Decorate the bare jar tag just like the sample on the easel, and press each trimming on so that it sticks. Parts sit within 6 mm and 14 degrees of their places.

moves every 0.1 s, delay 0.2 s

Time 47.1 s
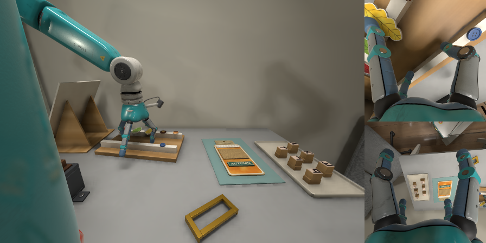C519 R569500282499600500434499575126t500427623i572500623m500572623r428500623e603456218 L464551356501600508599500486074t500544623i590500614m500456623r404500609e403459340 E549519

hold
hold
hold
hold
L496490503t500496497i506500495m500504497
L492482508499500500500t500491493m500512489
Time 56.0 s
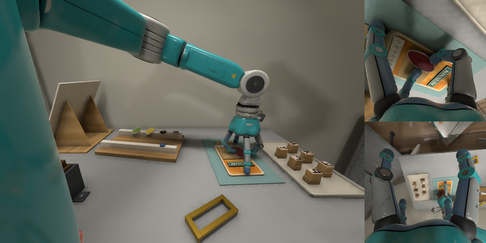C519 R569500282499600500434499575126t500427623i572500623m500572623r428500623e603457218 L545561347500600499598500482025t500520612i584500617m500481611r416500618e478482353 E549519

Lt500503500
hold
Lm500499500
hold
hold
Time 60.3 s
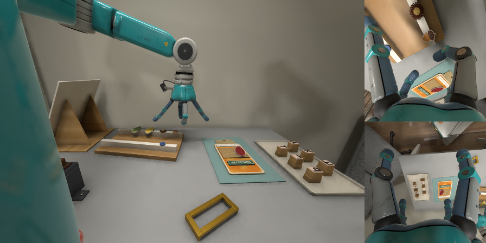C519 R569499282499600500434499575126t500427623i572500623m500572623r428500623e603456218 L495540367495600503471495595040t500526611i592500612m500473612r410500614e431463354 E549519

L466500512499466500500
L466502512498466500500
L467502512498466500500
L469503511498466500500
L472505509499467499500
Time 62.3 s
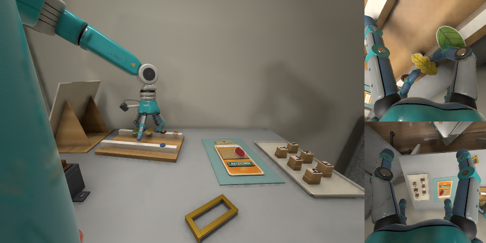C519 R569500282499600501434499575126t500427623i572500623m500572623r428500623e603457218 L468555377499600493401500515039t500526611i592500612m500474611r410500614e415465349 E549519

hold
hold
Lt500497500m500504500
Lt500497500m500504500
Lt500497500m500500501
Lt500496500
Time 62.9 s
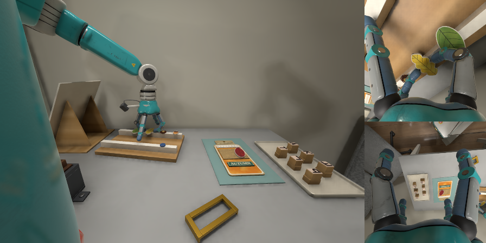C519 R569500282499600500434499575126t500427623i572500623m500572623r428500623e603457218 L468556377499600493401500515031t500523611i592500612m500479611r406500610e415465349 E549519

Lt500500499m500502499
Lt500498498i502500498m500506497r501500500
Li501500499r501500501
Lr502500501
Li501500499m500505498r501500501
hold
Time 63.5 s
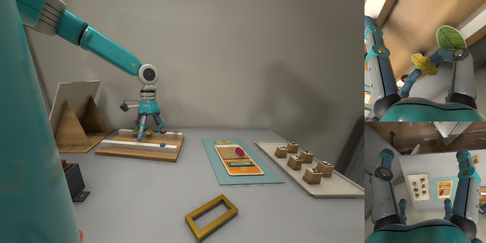C519 R569500282499600500434499575126t500427623i572500623m500572623r428500623e603457218 L468556377499600493401500515027t500521610i591500613m500481610r408500612e415465349 E549519

Li501500499r503500502
L499499499r501500501
L499495500
L499490500r501500501
L499485500r500500499
L499487499t500496499i502500498m500506497r501500500
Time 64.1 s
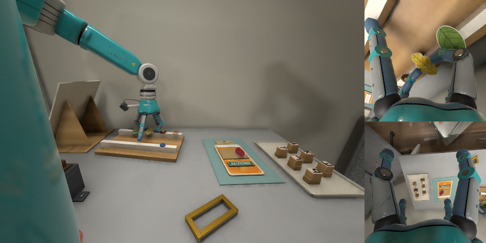C520 R569500282499600500434499575126t500427623i572500623m500572623r428500623e603456218 L468554377499600492401500515027t500521610i588500615m500481610r409500613e415465348 E549519

L500493499i502500499m500507497
Lt500495498i501500499m500508496r499500500
Lt500493497i501500499m500509496r499500499
Lt500492496m500510495r499500499
L501495499i496500503r502500501
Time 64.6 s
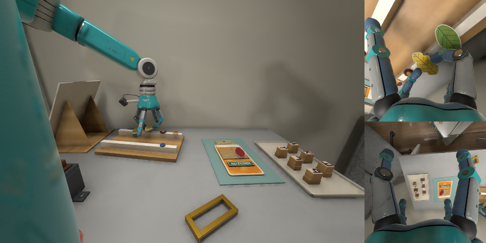C519 R569500282499600500434499575126t500427623i572500623m500572623r428500623e603456218 L468551377499600492401500515026t500521611i588500615m500481610r412500616e414464348 E549519

L504490498500502500500t500494497i494500504m500509495r505500503
L511487495500507500500t500495497m500508495r506500504
L518487491500514500500t500496497i498500501m500507496r506500503e510496504
L524488489501521500500t500496498i498500501r505500503
L528490488501528499500t500497498m500506497r503500501
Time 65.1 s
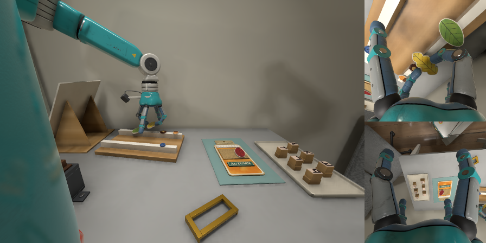C519 R569500282499600500434499575126t500427623i572500623m500572623r428500623e603457218 L471547375499600492402500522026t500520611i583500618m500481611r416500618e414463348 E549519

L530493486501533499500r502500501
L530494486501535500500m500505497r500500499
L531494486501534500500r498500499
L531496486501534499500i501500499
L530497486500534499500r497500499
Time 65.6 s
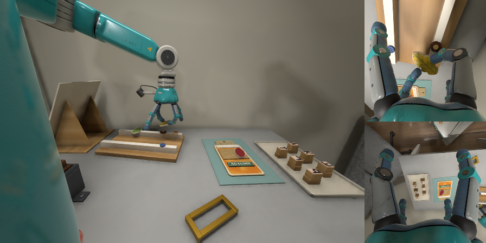C519 R569500282499600500434499575126t500427623i572500623m500572623r428500623e603457218 L486543369496600496430500571026t500521611i582500619m500481611r421500620e423463352 E549519

L530498485500534499500r498500499
L531498486500534498500m500504498r498500499e525501505
L531499486501534498500
L530500486501534499500i501500499
L530500486500534499500
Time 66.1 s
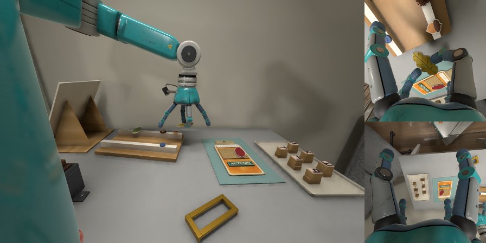C519 R569499282499600500434499575126t500427623i572500623m500572623r428500623e603456218 L505542361496600500493500600026t500521611i583500618m500481611r417500618e439465356 E549519

L530501486500534499500
L530502486500534499500
L530504486500534499500
L529505486500535498500
L527507487499535498500
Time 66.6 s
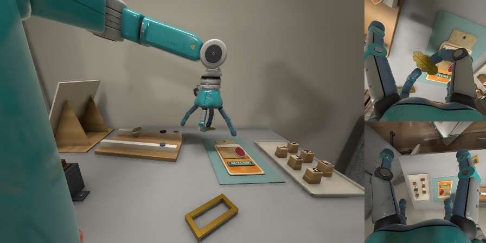C519 R569499282499600500434499575126t500427623i572500623m500572623r428500623e603456218 L520544355498600501548500587026t500521611i584500617m500481611r417500618e451468357 E549519

L524509488499534499500
L519510490500531499500e521507497
L512511494500528499500
L506508497500520499500
hold
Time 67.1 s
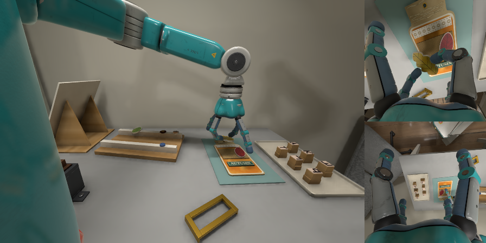C519 R569500282499600500434499575126t500427623i572500623m500572623r428500623e603457218 L533549349500600500590500543026t500521611i584500617m500481611r417500618e464473356 E549519

L499499499500502500500
hold
L499498500
hold
L499504500
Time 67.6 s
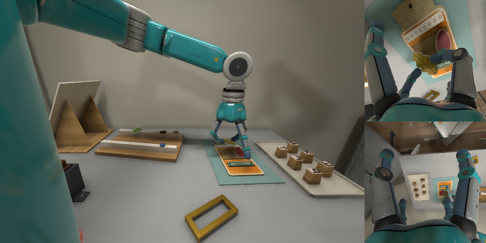C519 R569500282499600500434499575126t500427623i572500623m500572623r428500623e603457218 L534551349500600500595500531026t500521611i584500617m500481611r417500618e466475356 E549519

L499514500499500500500
L499519500498500500500
L499517499
L499511499
L499508499
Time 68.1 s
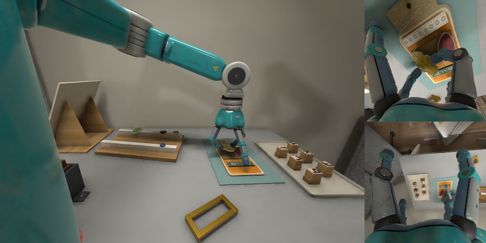C520 R569500282499600500434499575126t500427623i572500623m500572623r428500623e603456218 L534557349500600498595500531026t500521611i584500617m500481611r417500618e467478356 E549519

L499504500t500499499m500502499
L499501500t500500501m500501500
Lt500502500m500498500
Lt500503500m500497500
Lt500504500m500495500
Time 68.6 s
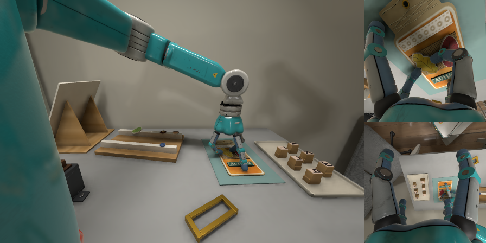C519 R569500282499600500434499575126t500427623i572500623m500572623r428500623e603456218 L534561349500600498595500531027t500521612i584500617m500481611r417500618e467480356 E549519

Lt500502500i506500496r494500496
Li508500495r491500494
Li508500495r490500493
Li506500495r493500494
Li505500496r496500496
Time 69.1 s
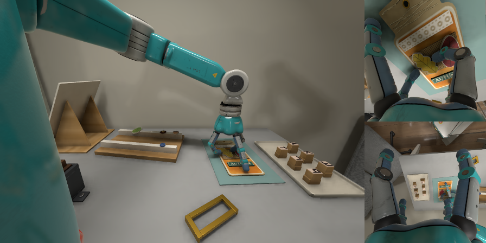C519 R569500282499600500434499575126t500427623i572500623m500572623r428500623e603456218 L534561349500600498595500531035t500524611i591500613m500476611r409500613e467481356 E549519

Lr497500497
hold
Lr497500497
L500496499r497500497
L500492499
L494492497
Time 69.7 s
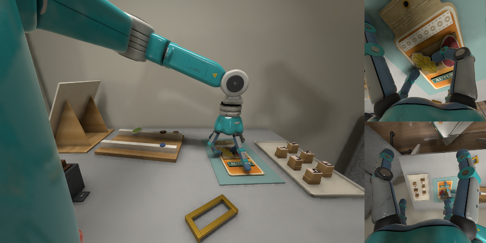C519 R569500282499600500434499575126t500427623i572500623m500572623r428500623e603456218 L534561349500600498595500531035t500524611i596500609m500476611r407500612e467480356 E549519

L485495493499500499500
L483500493498500499500
L490503496
L497505498
L500505499
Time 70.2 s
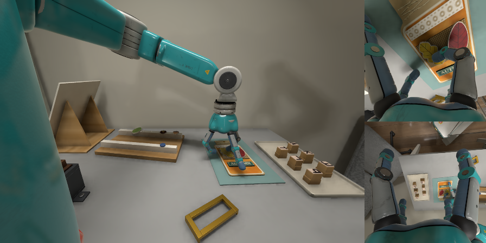C519 R569500282499600500434499575126t500427623i572500623m500572623r428500623e603456218 L529559347501600497595500531035t500524611i596500609m500476611r408500612e463479357 E549519

L500504500
hold
hold
hold
L497491500t500500501m500502499
L495481502500501500500t500499500i497500502m500505498r498500498
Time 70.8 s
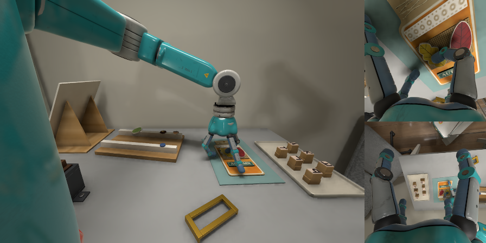C519 R569500282499600500434499575126t500427623i572500623m500572623r428500623e603457218 L529561347502600497595500531034t500523610i596500609m500476611r408500612e462480357 E549519

L491471507500503500500i496500504r500500499
L485467511500506500500t500498499i495500504r501500501
L477468517500509500500t500500501i503500498m500498501r495500495
L470474522500511500500r493500494
L466480525500511500500e467483498
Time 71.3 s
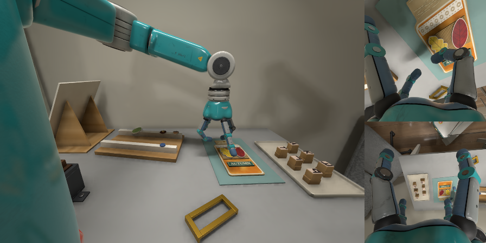C519 R569500282499600500434499575126t500427623i572500623m500572623r428500623e603456218 L522548352501600497597500523028t500522610i592500612m500480610r410500614e453472358 E549519

L464485527500511500500m500499501r497500497e468487497
L463490527499512501500r498500498
L463496528499512501500r498500498
L465502526500511500500
L469505522500511500500
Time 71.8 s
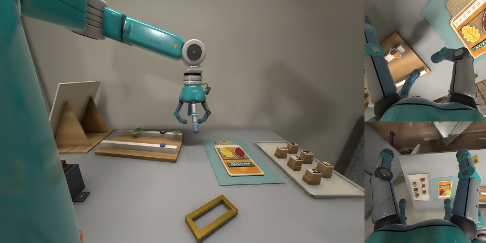C519 R569500282499600501434499575126t500427623i572500623m500572623r428500623e603456218 L505541364500600495600500503031t500522611i596500609m500478611r406500611e439467356 E549519

L477508516500510500500
L486510511500508500500
L493507505500505501500
hold
hold
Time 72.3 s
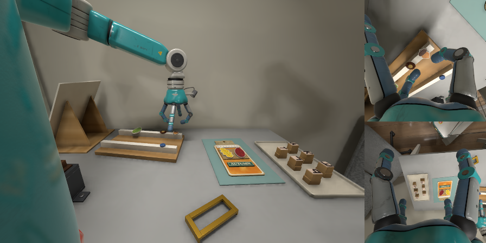C519 R569500282499600500434499575126t500427623i572500623m500572623r428500623e603457218 L493546374499600495599500486032t500523611i596500609m500478611r405500610e429468354 E549519

hold
L500508498501500499500
L500518498
L499519498
L499515499
L500512499
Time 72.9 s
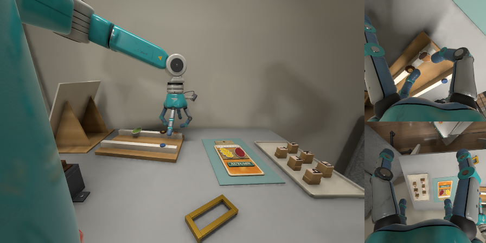C519 R569500282499600500434499575126t500427623i572500623m500572623r428500623e603457218 L493551373499600495599500485032t500523611i596500609m500478611r405500610e430470355 E549519

L500508499
L499504500
hold
hold
Lt500496500m500503500r499500499
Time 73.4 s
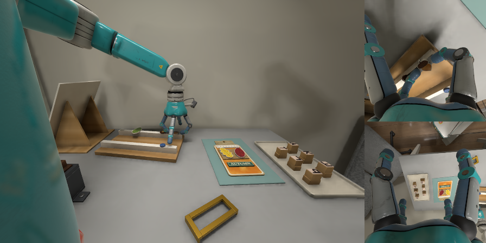C519 R569500282499600501434499575126t500427623i572500623m500572623r428500623e603457218 L493556373500600496599500485031t500522611i596500609m500478611r405500610e431472356 E549519

Lm500504500
Lt500496501m500504501
Lt500497501m500504501r498500498
Lt500497500m500504500
L500502499t500496500m500505500
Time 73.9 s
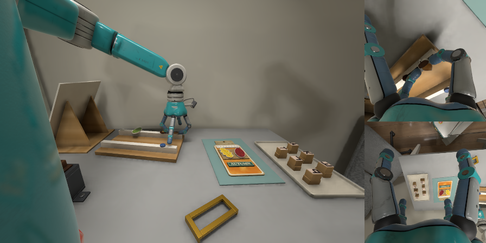C519 R569500282499600501434499575126t500427623i572500623m500572623r428500623e603457218 L493556373499600496599500485024t500518611i596500609m500480611r406500610e431472356 E549519

Lt500501500m500505500
Lt500501500m500503500
Lt500499499i499500501m500503498r498500498
Lt500497498i497500503r501500500
Lt500496498i496500503m500504498r501500501
Li496500503r501500501
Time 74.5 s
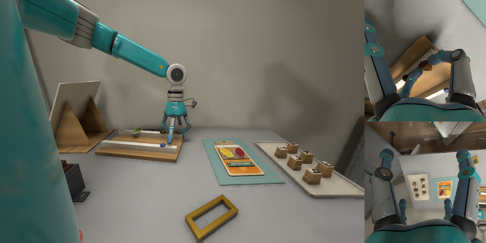C519 R569500282499600500434499575126t500427623i572500623m500572623r428500623e603457218 L493556373499600496599500485020t500517611i596500609m500484611r406500611e431472356 E549519

Lt500496498i497500503m500505497r501500501
Li495500504m500506497r502500501
L499500499t500495497i495500504m500507496r503500502
L499497499i495500504m500508495r503500502
L499493499t500494497i496500503m500509495r506500504
L499488499
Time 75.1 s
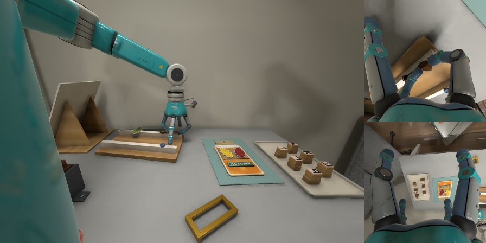C519 R569500282499600500434499575126t500427623i572500623m500572623r428500623e603457218 L493556373499600496599500485019t500516610i589500615m500483610r411500614e431472356 E549519

L500485499t500493496m500510494r506500504
L500489500r505500503
hold
hold
Lr503500501
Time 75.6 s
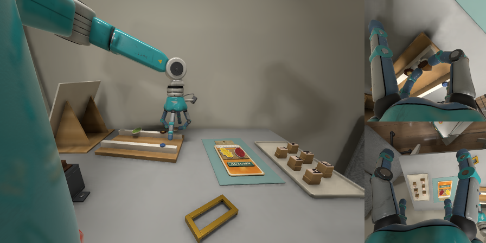C519 R569500282499600500434499575126t500427623i572500623m500572623r428500623e603457218 L493551373499600496599500485019t500516611i585500617m500483610r417500619e430470355 E549519

L500497499
L505491497t500495497m500508496r503500501
L513483493r503500501
L524482488m500507497e517495503
L534484483t500496498m500506497r502500501e524496504
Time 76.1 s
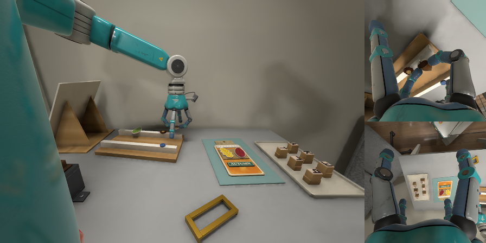C519 R569500282499600500434499575126t500427623i572500623m500572623r428500623e603457218 L496548372499600495599500485019t500516611i585500617m500483611r423500621e431469355 E549519

L541488480500501500500e534500505
L545491478
L546495478r499500500
L547498477500501499500
L547501477t500497498i501500499
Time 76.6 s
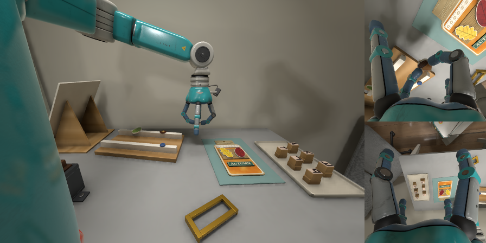C519 R569500282499600500434499575126t500427623i572500623m500572623r428500623e603456218 L518542362499600496599500484019t500515611i585500617m500483611r424500622e449469357 E549519

L545503478r499500499
L541507479501501500500r499500499
L536511482i499500501m500505497
L526514487i497500502
L515514492500501499500
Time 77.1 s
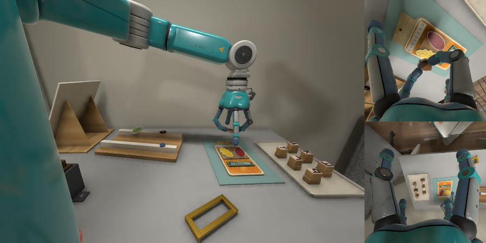C519 R569500282499600500434499575126t500427623i572500623m500572623r428500623e603456218 L539545352499600496598500482019t500516611i586500617m500483611r423500621e468474356 E549519

L506509496i501500500r499500500
Li501500499
hold
Li502500499
L499500499
